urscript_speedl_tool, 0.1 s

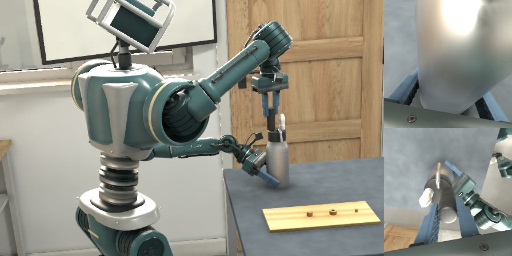R 221 560 1885, -1 100 2, -91 0 -42, 26. L 245 794 1884, 78 49 -40, -45 0 -89, 74. Base. Camera 822, -2 30 95, 100 6 0

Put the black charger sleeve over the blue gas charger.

speedl(in_tool([0.006, -0.004, 0.000, 0.07, -0.01, 0.04]), a=5) # right
rq_move(171) # right
speedl(in_tool([0.000, 0.000, 0.000, 0.00, 0.00, 0.00]), a=5) # left
rq_move(106) # left
set_base([0.000, 0.000, 0.00])
